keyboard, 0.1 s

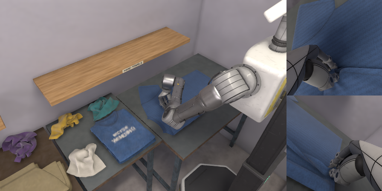R 653 1112 1319, -13 98 16, -62 -21 75, 0, tips 19 52 131, 26 63 137, 6 59 135, -11 53 131. L 186 1110 1107, 38 84 -39, 59 -54 -60, 0, tips 19 -53 130, 24 -67 136, 6 -63 134, -12 -59 131. Base. Camera 1139, 0 67 74, 100 0 0

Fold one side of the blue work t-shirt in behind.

R> a1 r1 w2 thumb -1 -4 3 index 0 3 2 ring 0 1 0 L> d1 thumb 0 4 3 index 0 -3 2
